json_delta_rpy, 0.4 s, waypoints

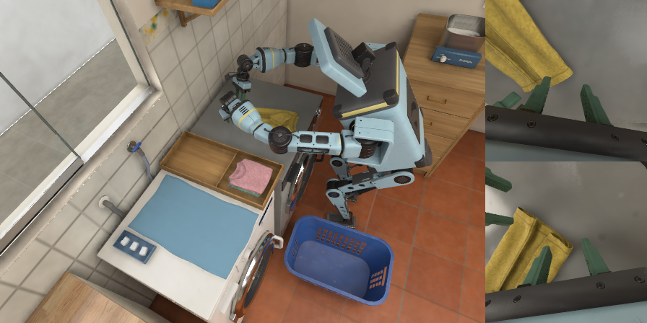R 712 -38 900, 14 36 -92, 76 -64 -14, 48. L 707 90 899, 15 -34 -93, 71 69 -14, 48. Base. Camera 250 1072 2023, 24 -53 -82, -95 -28 -10

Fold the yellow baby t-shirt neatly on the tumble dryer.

{"right": {"position": {"x": -0.9, "y": 1.0, "z": -5.9}, "rotation": {"roll": 0.0, "pitch": 0.0, "yaw": 0.1}}, "left": {"position": {"x": -2.0, "y": -0.7, "z": -5.9}, "rotation": {"roll": 0.0, "pitch": -0.1, "yaw": -0.2}}}
